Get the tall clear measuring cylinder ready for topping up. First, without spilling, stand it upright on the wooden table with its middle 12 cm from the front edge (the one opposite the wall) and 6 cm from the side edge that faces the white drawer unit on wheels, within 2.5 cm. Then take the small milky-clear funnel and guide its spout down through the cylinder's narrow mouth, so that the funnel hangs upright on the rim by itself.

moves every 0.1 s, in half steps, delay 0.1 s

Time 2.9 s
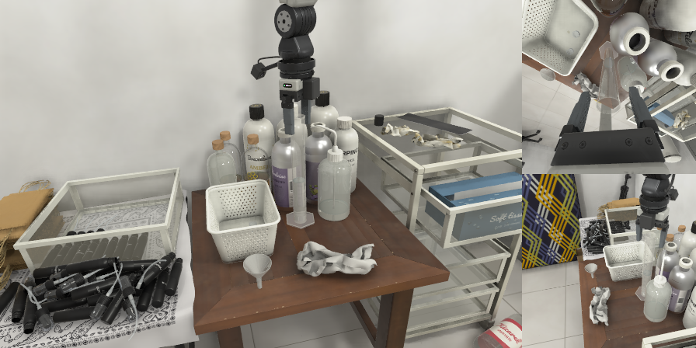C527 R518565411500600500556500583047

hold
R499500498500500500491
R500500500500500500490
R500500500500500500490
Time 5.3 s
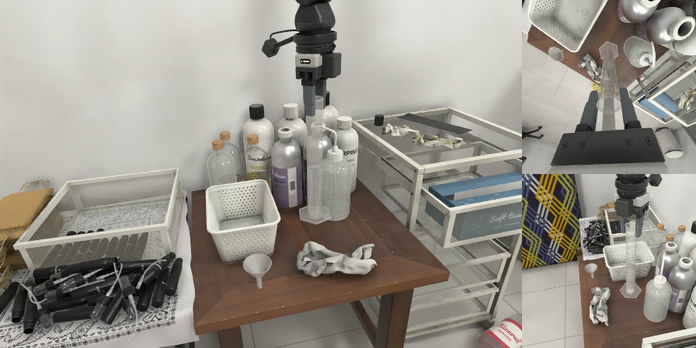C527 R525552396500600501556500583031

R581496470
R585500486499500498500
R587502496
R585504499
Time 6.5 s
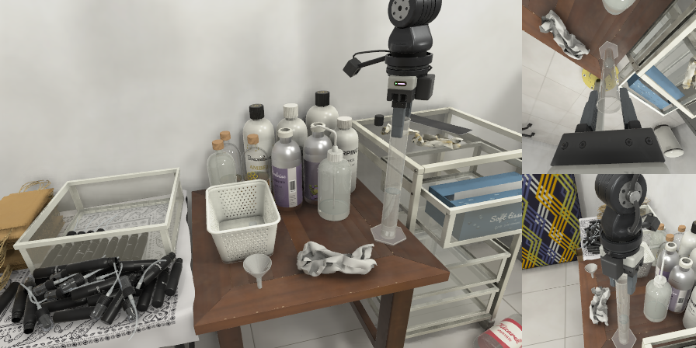C527 R561563390500600500556500583031

R498508501
hold
hold
hold
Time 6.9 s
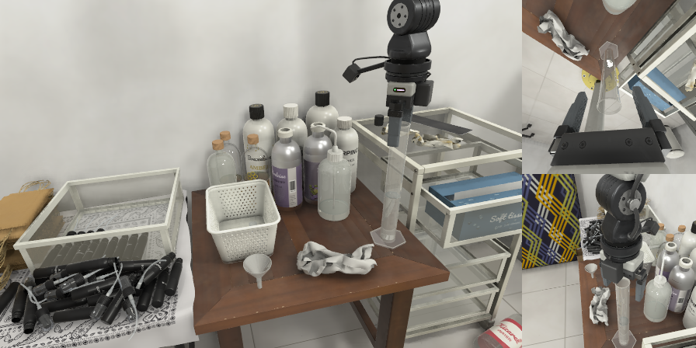C527 R560565390500600500556500583068

hold
R500488500
R500472500
R499452498
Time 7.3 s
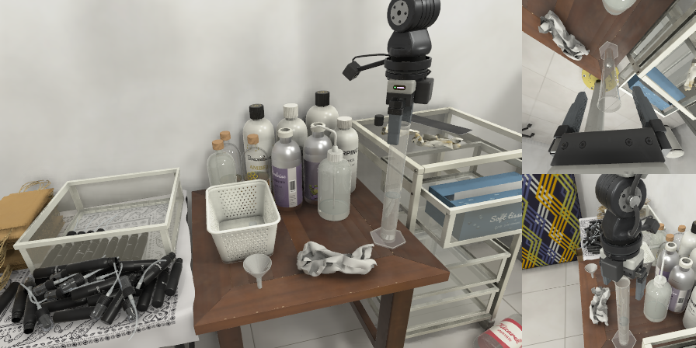C527 R560563390500600500556500583068

R495442498
R477452490
R458470480500502500500
R434486470500506500500
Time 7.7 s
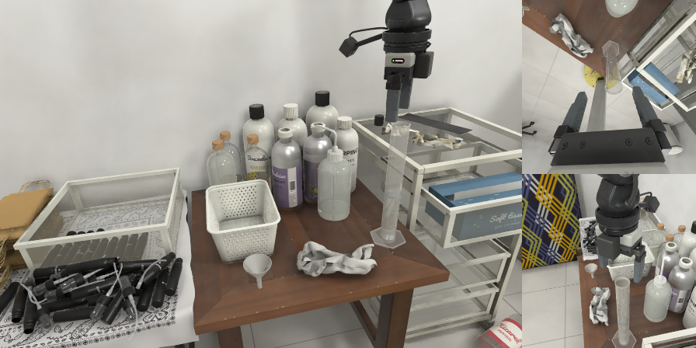C527 R557553389500600500556500583068

R416498462498510501500
R407510459498512501500
R404520458500512500500
R408532457500514500500
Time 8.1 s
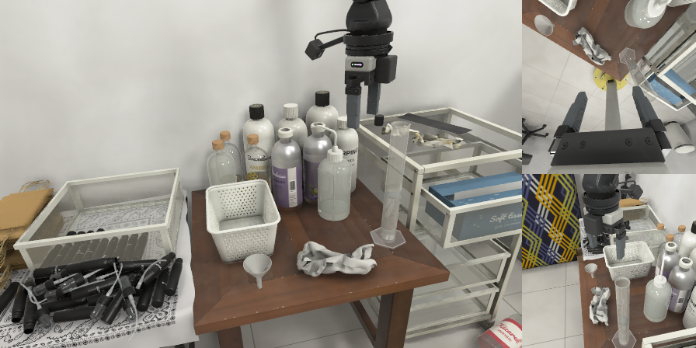C527 R539553381500600500562500579068

R410542458500514500500
R414550461501512502500
R414554463501512502500
R417556464500514500500
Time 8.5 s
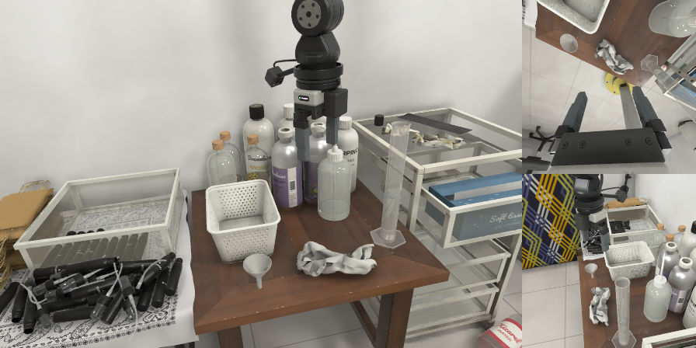C527 R520563372500600500569500572068

R417558464500514500500
R422564466500512500500
R427572468500512500500
R443584475500514500500
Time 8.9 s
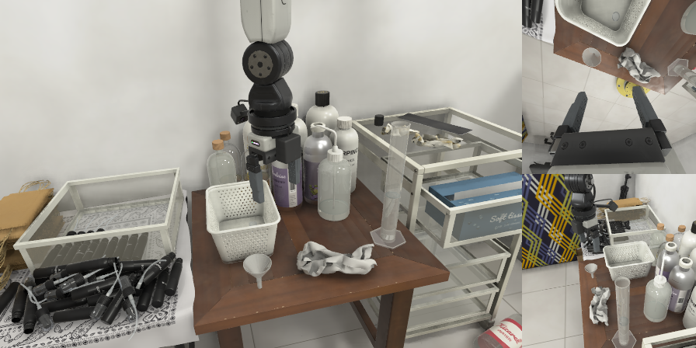C527 R503576365500600500576500565068

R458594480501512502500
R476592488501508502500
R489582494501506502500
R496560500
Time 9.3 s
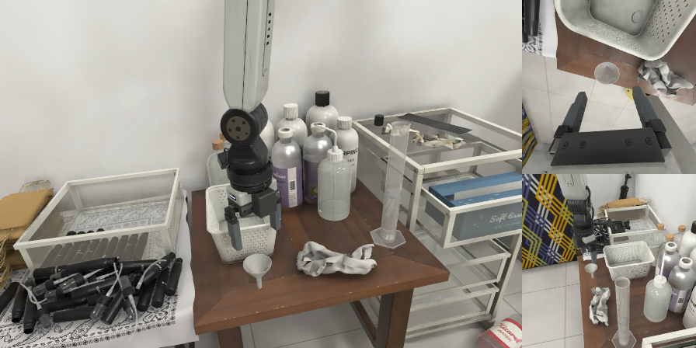C527 R495595361500600500580500559068

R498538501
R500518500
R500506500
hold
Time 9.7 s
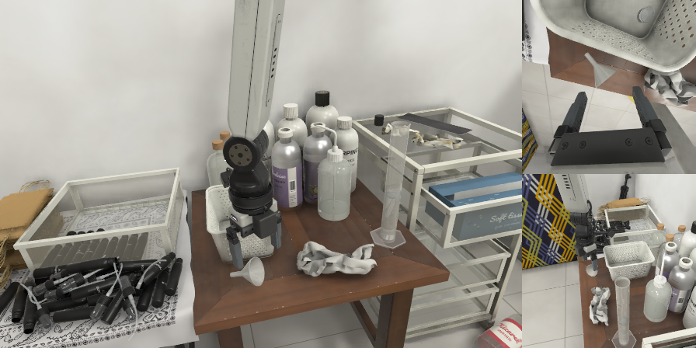C527 R495602361500600500581500559068

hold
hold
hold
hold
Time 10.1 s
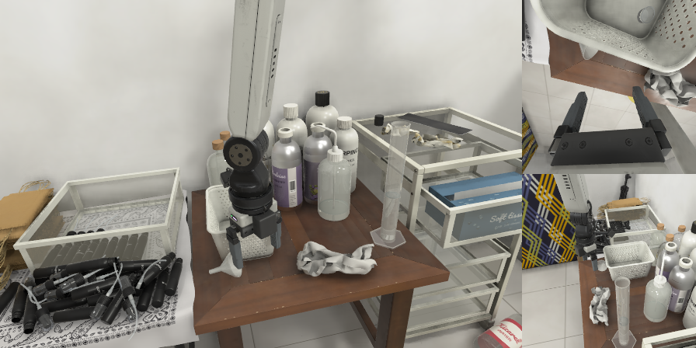C527 R494602361500600500581500559068

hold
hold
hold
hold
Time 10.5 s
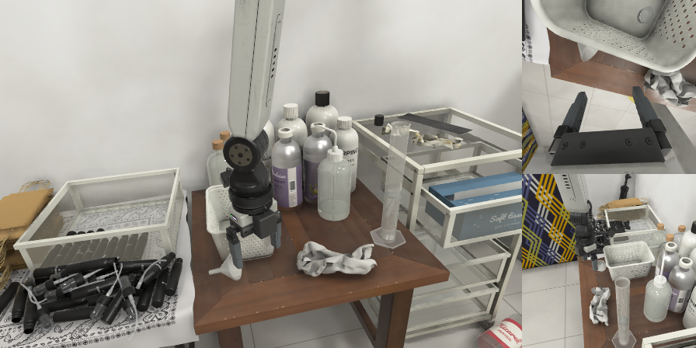C527 R494602361500600500581500559068

hold
R498500501500502506460
R494502502503504512500
R493504503505506513500
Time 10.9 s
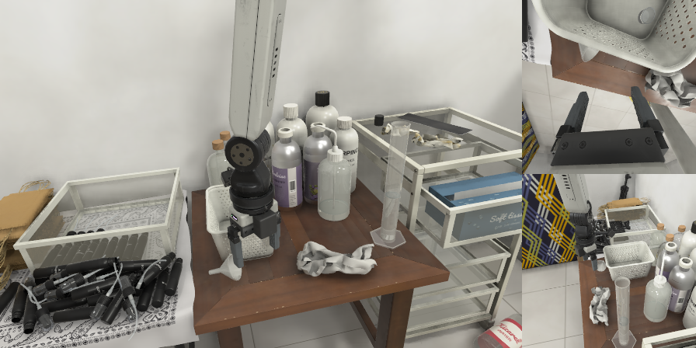C527 R494602361497600501582502558053

R492504501504508516500
R493502498503508518500
R492504501505510519500
R485506506508512525500
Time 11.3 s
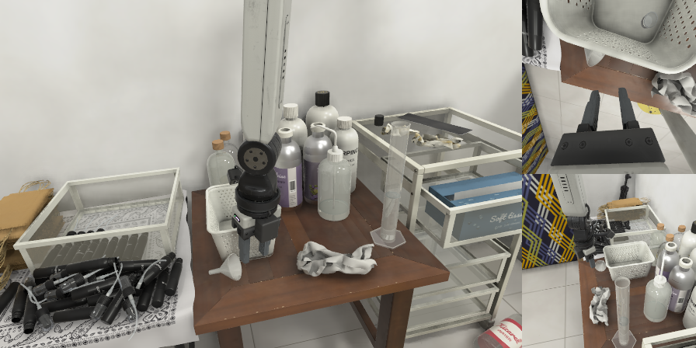C527 R492603362485599504584511553028

R483508507509512529500
R480508504510512531500
R480508504510514531500
R481506505508514531500
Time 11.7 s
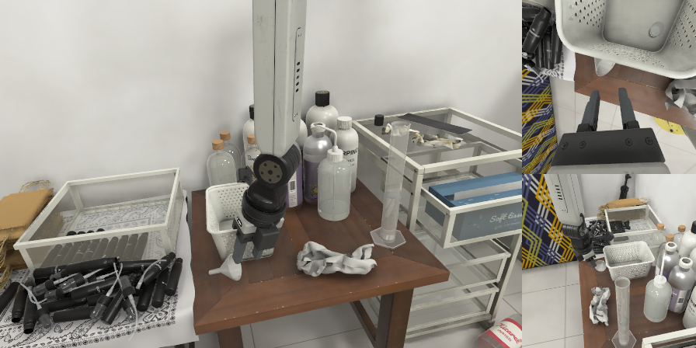C527 R489605363466593513585525547028

R484506504507514529500
R484504504507514529500
R489502504508512527500
R493500503506510521500
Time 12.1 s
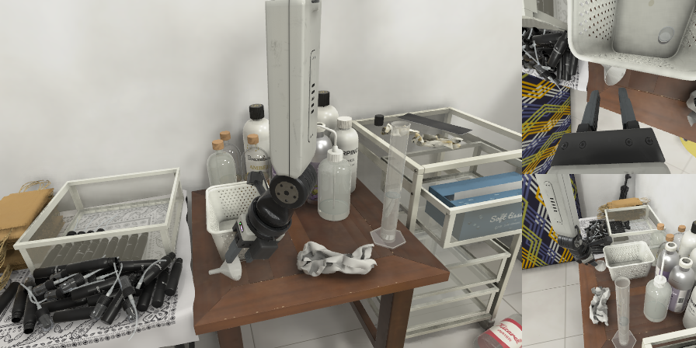C527 R485606364448582523582540540028

R494500502504506516500
hold
hold
hold
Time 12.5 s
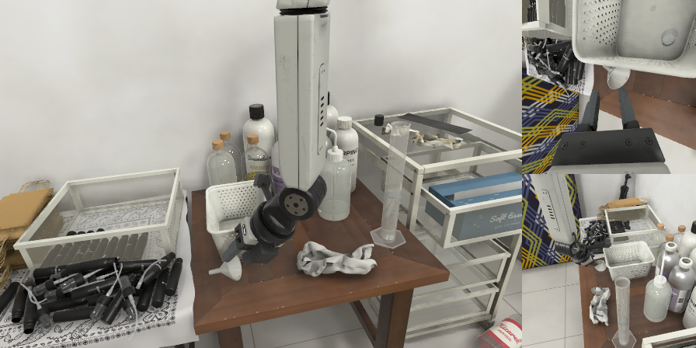C527 R484606364442577527580547538028

R494508502
R487516505
R481524507
R478528509
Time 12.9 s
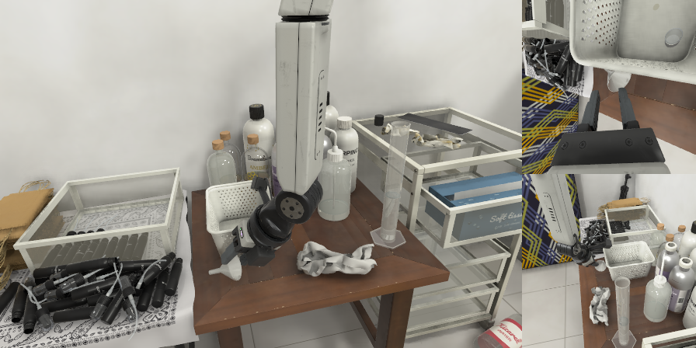C527 R482608365442577527580547538028

R482524509
R487516505
R494508502
hold
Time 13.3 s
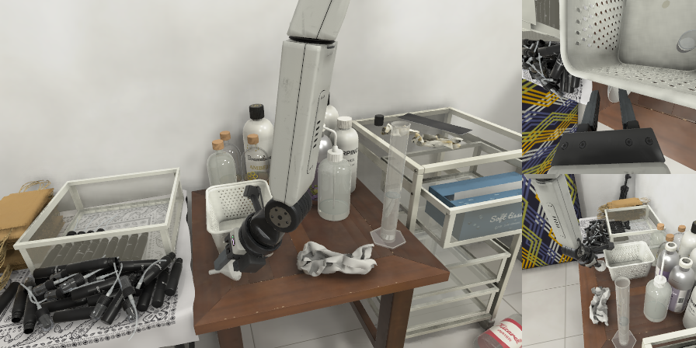C527 R479612367442577527580547538028

hold
R500500500500500500472
hold
hold
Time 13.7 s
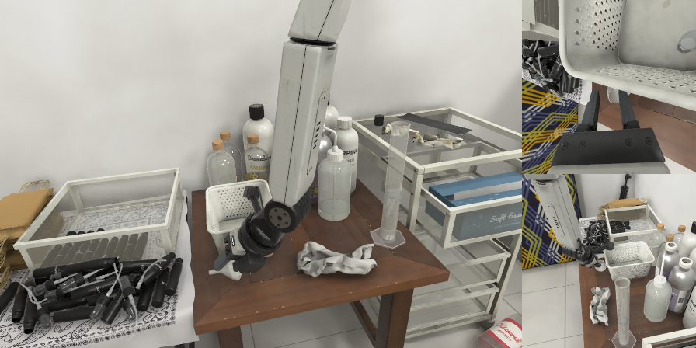C527 R479613367442577527580547538028

hold
hold
hold
hold
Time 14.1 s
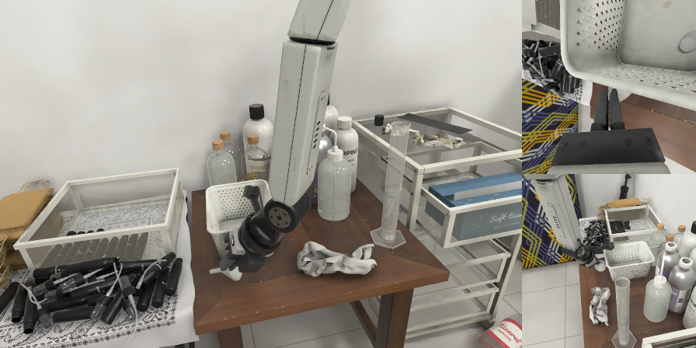C527 R479612367442577527580547538002

hold
R506492498
R509476496
R512454493499500498500
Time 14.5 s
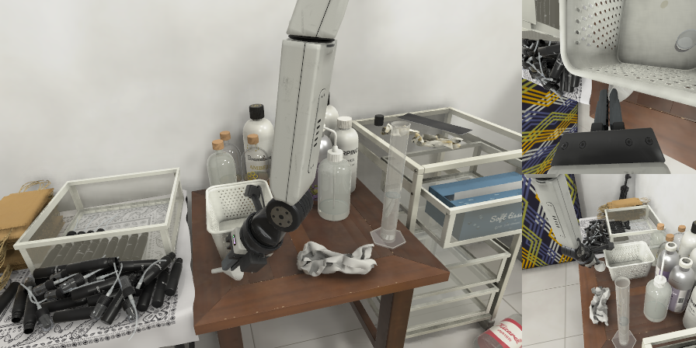C527 R480611366442577527580546538002

R520438490500500494500
R527422487499500486500
R532412488496500478500
R539408491493500471500
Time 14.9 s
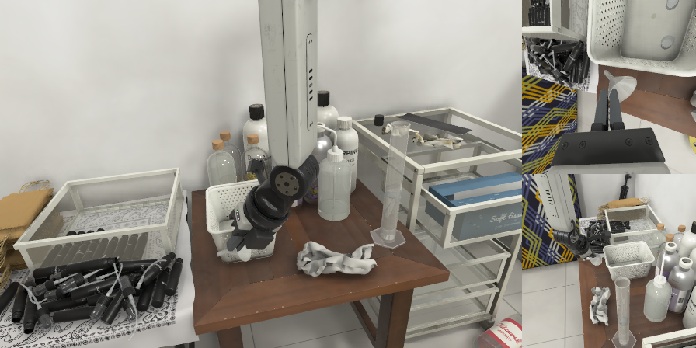C527 R485597364448581526583541538002

R545408495493500466500
R553410503493500466500
R562414514492500464500
R568422525492500464500
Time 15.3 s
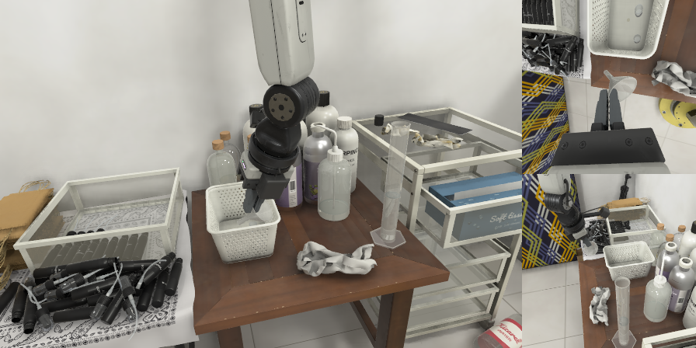C527 R495577363468592521590523536002

R573430534494500464500
R564444531495500470500
R548458524496500478500
R538468521497500482500
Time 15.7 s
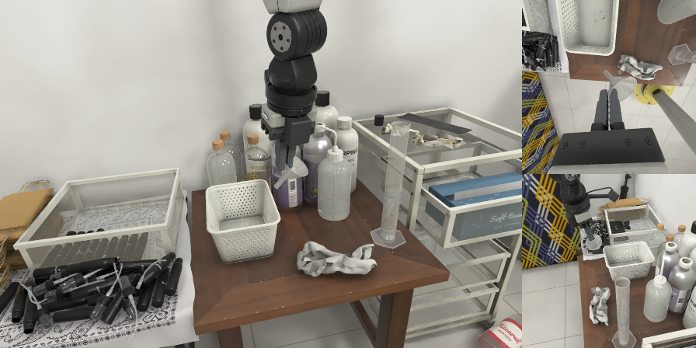C527 R509564369490598517593503536002

R536468520497500482500
R534470517496500484500
R529476514497500486500
R527478513497500488500
